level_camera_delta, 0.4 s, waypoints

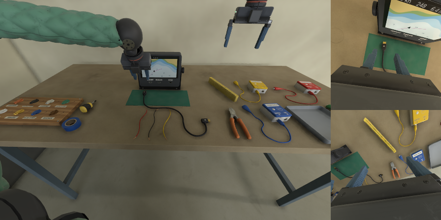R 316 118 572, 0 100 0, 97 0 -23, 110. L -113 250 551, 2 88 47, 100 0 -3, 48. Camera 373, 0 64 77, 100 0 0

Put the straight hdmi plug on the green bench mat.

R500500500500500500500 L499490498500500500500
